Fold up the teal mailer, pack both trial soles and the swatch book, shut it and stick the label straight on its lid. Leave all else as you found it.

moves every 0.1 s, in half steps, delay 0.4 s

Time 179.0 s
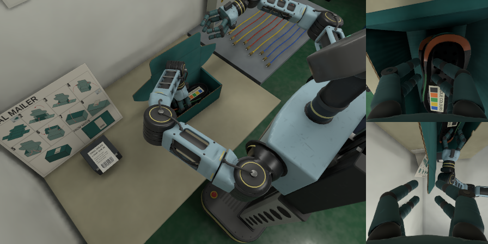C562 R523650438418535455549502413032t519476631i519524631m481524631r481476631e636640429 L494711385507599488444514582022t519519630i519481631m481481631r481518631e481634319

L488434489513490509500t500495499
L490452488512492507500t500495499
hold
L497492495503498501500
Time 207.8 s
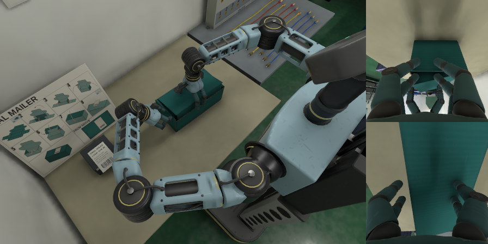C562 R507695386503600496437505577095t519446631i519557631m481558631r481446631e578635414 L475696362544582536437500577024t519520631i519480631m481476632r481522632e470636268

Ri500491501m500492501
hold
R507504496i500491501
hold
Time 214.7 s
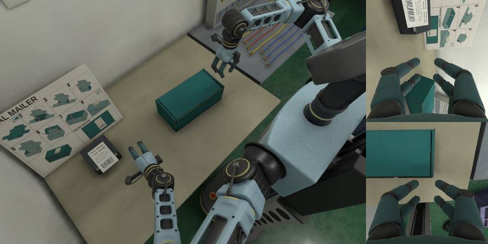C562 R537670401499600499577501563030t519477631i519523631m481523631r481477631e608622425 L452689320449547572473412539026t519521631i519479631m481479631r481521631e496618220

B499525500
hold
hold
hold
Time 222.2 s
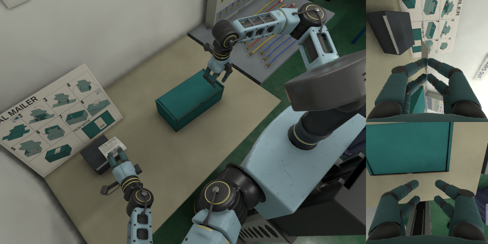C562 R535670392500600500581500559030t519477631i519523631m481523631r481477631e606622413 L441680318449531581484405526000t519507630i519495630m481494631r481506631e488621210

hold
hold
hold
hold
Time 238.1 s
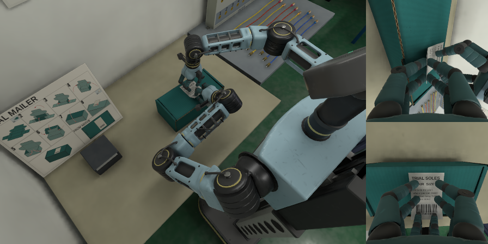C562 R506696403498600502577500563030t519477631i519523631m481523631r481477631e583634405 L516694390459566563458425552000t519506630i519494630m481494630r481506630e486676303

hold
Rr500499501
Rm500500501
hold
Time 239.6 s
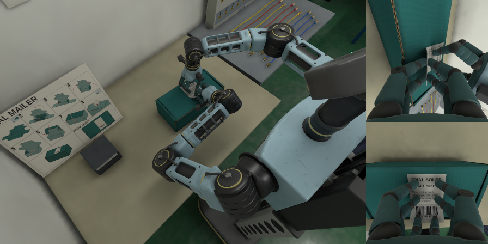C562 R506697403498600502577501563030t518477631i519523631m481523631r481478631e583635405 L516694390459566563458425552000t519506630i519494631m481493630r481506631e486676303

Li500493498r500506500
Li500495499
hold
Rm500500501r500497502 Lt500501500
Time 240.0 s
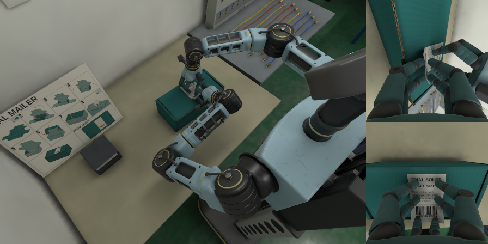C562 R506697403498600502577501563030t518477631i519523631m481523631r481478631e583635405 L516694390459566563458425551009t519512630i519487632m481488631r481511631e486676303

L501496497i500500499
Rt501500500
Rr500497501 Lt500500501i500501500
Li500502501
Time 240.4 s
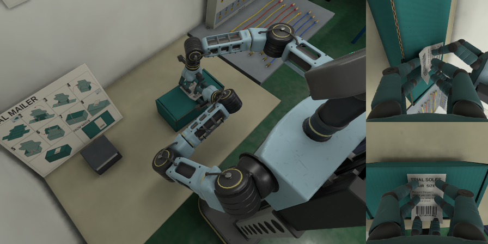C562 R506697403498600502577500563030t518477631i519523631m481523631r481477631e583635405 L516694390459566563458425551017t519515630i519481631m481483631r481515631e486676303

Lm500502500
L504498495
Rt500500499 L506498491
Rr500497500 L510498489i500501500
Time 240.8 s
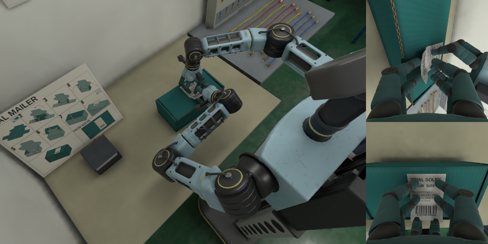C562 R506697403498600502577500563030t519477631i519523631m481523631r481477632e583635405 L516693390459566563458425551018t519516631i519482630m481482631r481515631e486676303

Rt499500500 L512498485m500502499
L512500485
Ri500501500m500501500 L513500483
Rm500502500 L517498478m500499500
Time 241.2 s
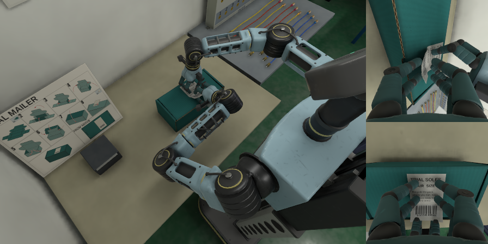C562 R506697403498600502577500563029t519477631i519523631m481522631r481477632e583635405 L517693389459566563458425551016t519516631i519483631m481483632r481515631e486676303

L520496475m500499500
L522496472
Rt500499501 L528490466499504503500
Ri500501501 L538482455501508509500
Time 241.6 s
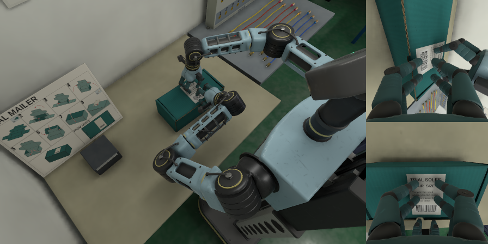C562 R506697403498600502577500563029t518477631i519522631m481522631r481477631e583635405 L519693386459566563458425551015t519516631i519484631m481484631r481515631e487677303

L544476450503512512500
L542476454504512514500
Rm500501501 L531482466502508511500
Rt500498501 L517490482502504506500
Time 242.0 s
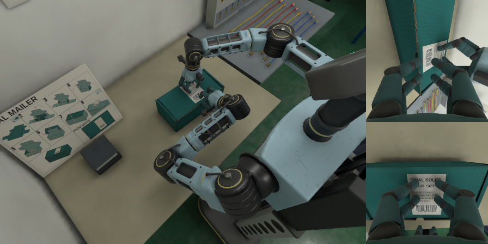C562 R506697403498600502577500563029t518478631i519523630m481523631r481477631e583635405 L523692381459566563459425552015t519516631i519484631m481483631r481515631e487678303

hold
Rr500498501 L502500499
Ri500501502
Rm500502501
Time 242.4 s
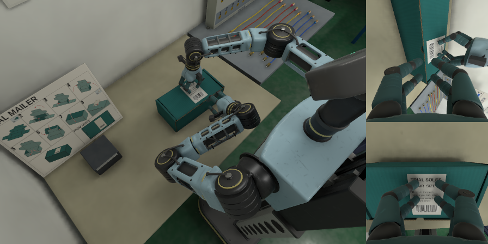C562 R506697403498600502577500563029t519478631i519523631m481523631r481477631e583635405 L530688374459562567468421552015t519516631i519484631m481483631r481515631e488677304

hold
Rt500498501
Rr500499501 L498500501
Rt500497501 L497502502
hold
Ri500501501r500499500
hold
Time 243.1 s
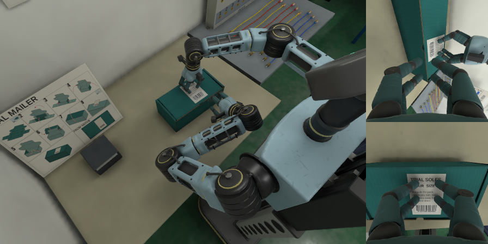C562 R506697403498600502577500563029t519478631i519523631m481523631r481476631e583635405 L530688373459561567468421552015t519516631i519484631m481483631r481515631e488677304

hold
R502516499496500498500t500497500
R500516500494500494500
R500516500491500494500i500502501r500501500
R500516500490500492500r500501500
Rm500501500
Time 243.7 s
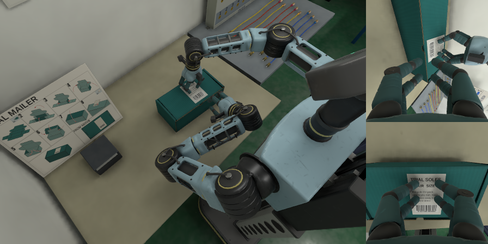C562 R506697403498600502577500563029t519478631i519523631m481523631r481476631e583635405 L530688374459561567468421552015t519516631i519484631m481483631r481515631e488677304

Rm500499499
hold
hold
R502518499501500502500i500503502
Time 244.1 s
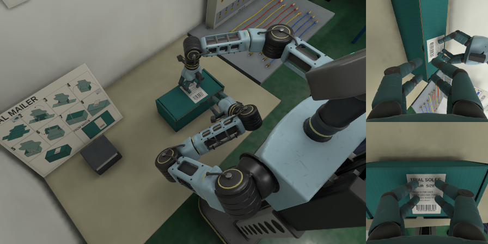C562 R506697403501600500578500563029t518477631i519522631m481524632r481477631e582635404 L530688374459561567468421552015t519516631i519484631m481483631r481515631e488677304

R503518498506500506500t501497502
R503518498509500511500
R503516498511500510500
hold
R502516499504500502500i500503501
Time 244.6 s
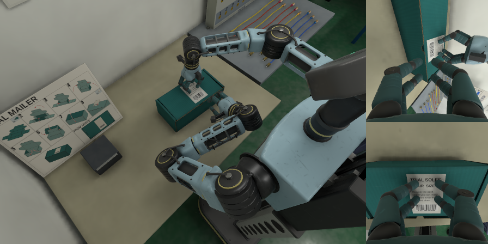C562 R506697403500600501578500563029t519477631i519522631m481523631r481477631e582635404 L530688374459561567468421552015t519516631i519484631m481483631r481515631e488677304

Rt500498500m500500501
hold
R502508499t499499500i500503500
R502498499
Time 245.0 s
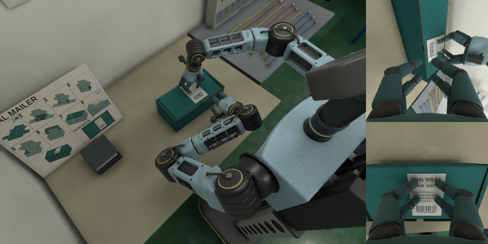C562 R506697403495600506578500563031t519476632i519523632m481523630r481477631e585634406 L530688374459561567468421552015t519516631i519484631m481483631r481515631e488677304

R505482497
R510470489t500501499i500500499r500499501
R522468474t500502499i500498499
R532478461
R534500460
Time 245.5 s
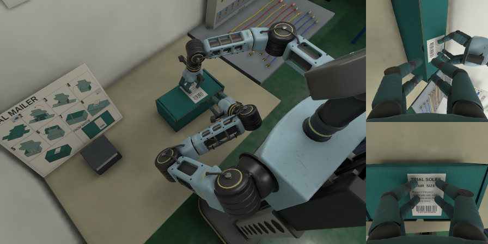C562 R506697403495600506578500563034t519475632i519525632m481523631r481477631e585634406 L530688374459561567468421552015t519516631i519484631m481483631r481515631e488677304

R531516466
R519528478r500501499
R511528488
R504524495
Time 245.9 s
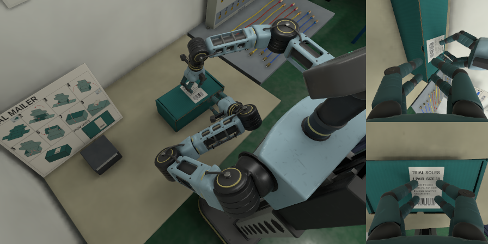C562 R510693399495600506578500563032t519476631i519524631m481523631r481476632e588632408 L530688374459561567468421552015t519516631i519484631m481483631r481515631e488677304

R502518496
R501512497
hold
L500500500
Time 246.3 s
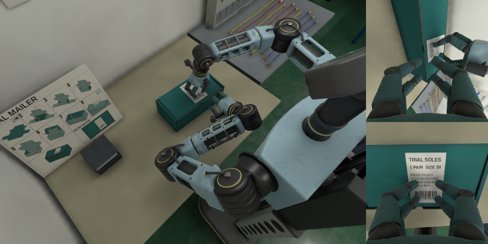C562 R513697396495600506578500563031t519476631i519524631m481523631r481477631e590634409 L530688374459561567468421552015t519516631i519484631m481483631r481515631e488677304

Rr500499501
hold
hold
hold
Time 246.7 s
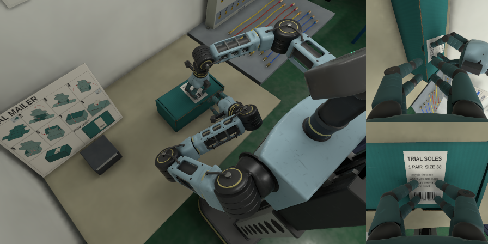C562 R513697396495600506577500563031t519476631i519524631m481523631r481477630e589634409 L530688374459561567468421552015t519516631i519484631m481483631r481515631e488677304

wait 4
Rm500499501
hold
Rr500498502
hold
hold
R501492497m500499501 Lt500512500i500489500m500489500r500512500
R502470499 Li500488500r500513500
R509436506r500497501 Lm500490500
R522408517r500500499
R547402537m500500499 Lr500502500
R569414556t500495500i500505500m500506499r500496499
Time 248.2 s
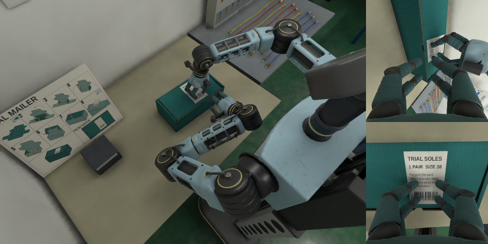C562 R513697396495600506577500563031t519476631i519524631m481523632r481477632e590633409 L530688374459561567468421552025t519521632i519480631m481479631r481520631e488677304

R585428574t500485500i500514500m500516499r500486499
R593438583t500486500i500514500
R593444583
R590450578m500505500r500495500
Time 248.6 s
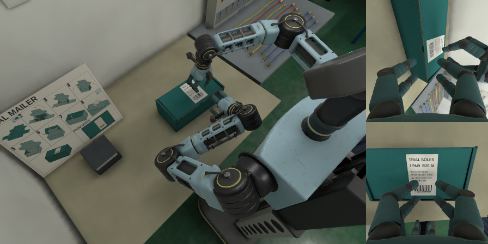C562 R517683399494600506578500563031t518476631i519524631m481522632r481476632e597627412 L530688374459561567468421552039t519528631i519472631m481472631r481528631e488677304

R574458564
R556468547e553486502
R534480528
hold
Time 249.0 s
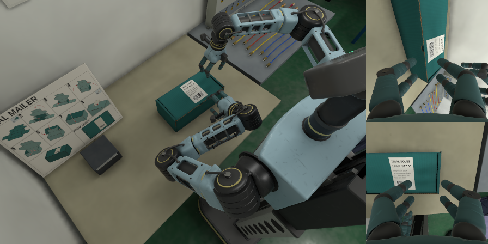C562 R532673413494600506578501563058t519462631i519537631m481537631r481463631e613624415 L530688374459561567468421552039t519528631i519472631m481472631r481528631e488677304

hold
hold
hold
hold
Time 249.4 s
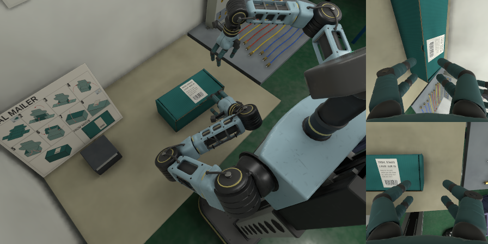C562 R540668420494600506577501563060t519462631i519538631m481538631r481462631e619623416 L530688374459561567468421552039t519528631i519472631m481472631r481528631e488677304

hold
R498500497 L501498494
hold
hold
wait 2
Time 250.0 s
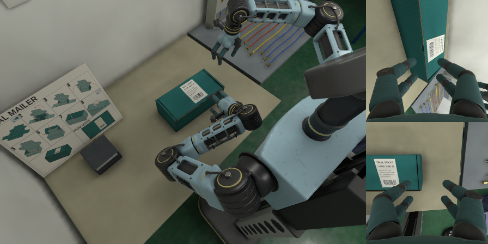C562 R541668421495600506578500563060t519462631i519538631m481538631r481462631e620622416 L530688374459561567468421552039t519528631i519472631m481472631r481528631e488677304

B496500500
B484500500
B467500500
B453500500
B447500500
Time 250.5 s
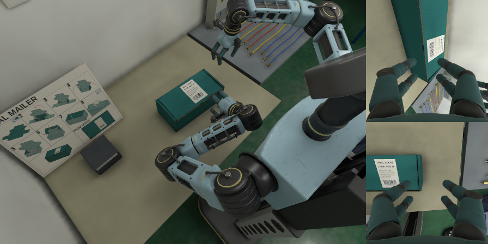C562 R541668421495600506578500563060t519462631i519538631m481538631r481462631e619622416 L530688374459561567468421552039t519528631i519472631m481472631r481528631e488677304

B448500500
B456500500
L493504507 B470500500
hold
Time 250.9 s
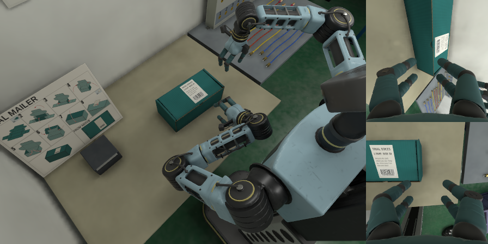C562 R552668407495600506577500563060t519462631i519538631m481538631r481462631e631622402 L542687360459561568468421552039t519528631i519472631m481472631r481528631e499678291

hold
hold
hold
hold
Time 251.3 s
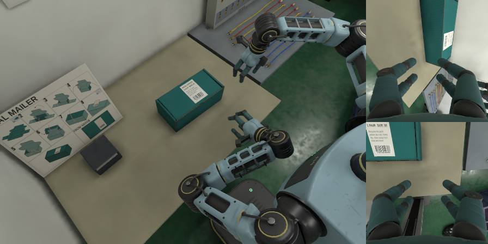C562 R561667396494600506578500563060t519462631i519538631m481538631r481462631e639622392 L550687349459561567468421552039t519528631i519472631m481472631r481528631e508677280

hold
hold
hold
hold
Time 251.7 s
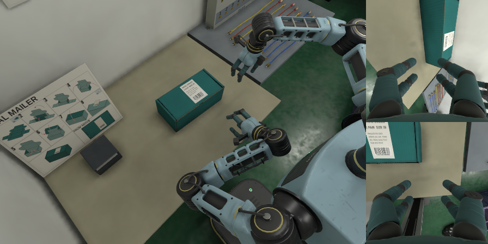C562 R559668398495600506578500563060t519462631i519538631m481538631r481462631e639622392 L549688351459562567468421553039t519528631i519472631m481472631r481528631e507677281

hold
hold
L502498496
hold
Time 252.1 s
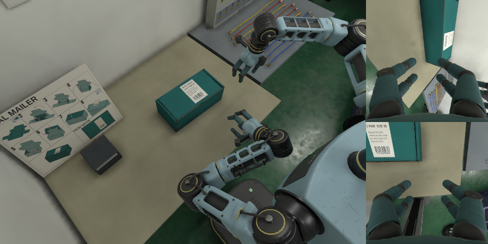C562 R560668398495600506578500563060t519462631i519538631m481538631r481462631e639622392 L549688351459562567468421553039t519528631i519472631m481472631r481528631e507677281

hold
hold
R501498497
hold
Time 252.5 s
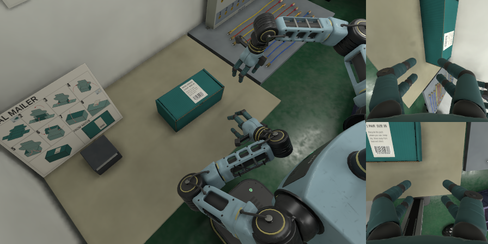C562 R560668398495600506578500563060t519462631i519538631m481538631r481462631e639622392 L550688350459561567468421552039t519528631i519472631m481472631r481528631e507677281

hold
hold
hold
hold
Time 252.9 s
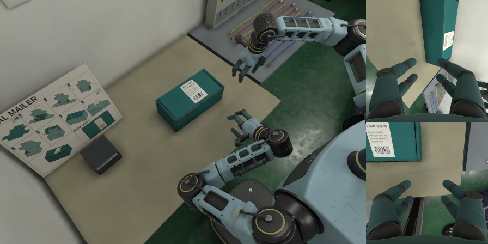C562 R560668398495600506578500563060t519462631i519538631m481538631r481462631e639622392 L550688350459561567468421552039t519528631i519472631m481472631r481528631e507677281

hold
hold
hold
hold
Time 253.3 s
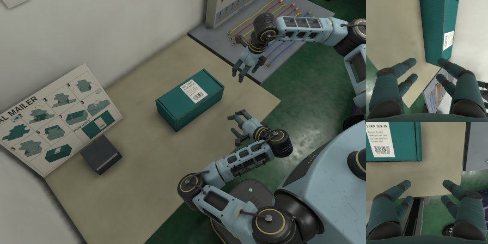C562 R560668398495600506578500563060t519462631i519538631m481538631r481462631e639622392 L550688350459561567468421552039t519528631i519472631m481472631r481528631e507677281

done
